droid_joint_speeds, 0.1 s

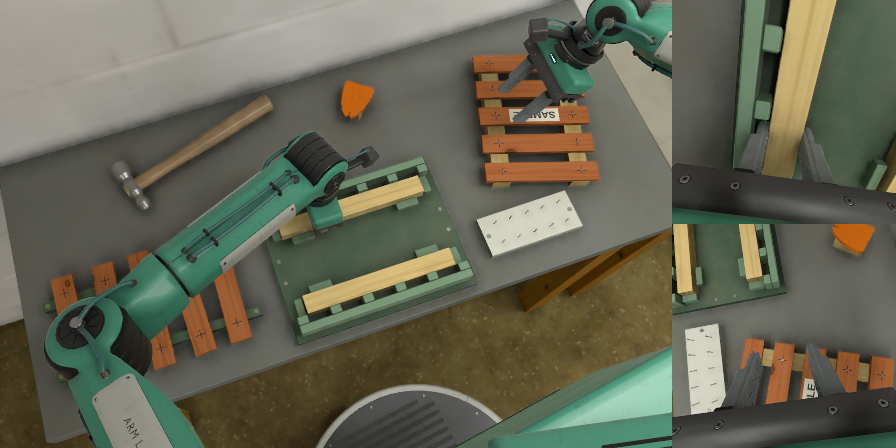R joints 55 71 -63 101 -76 70 -60, 550 -373 153, 7 49 -87, 99 -14 0, 48. L joints 67 14 -89 87 68 -83 -24, 556 -21 29, 0 -1 -100, -99 13 0, 31. Torso joints 720. Base. Camera 198 132 1060, 30 -16 -94, -45 -89 0

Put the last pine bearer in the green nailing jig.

[0.00, 0.00, 0.00, 0.00, 0.00, 0.00, 0.00, 0.56, 0.00, 0.00, 0.00, -0.01, 0.02, -0.02, -0.01, 0.62, 0.000, 0.000, 0.000, 0.00]
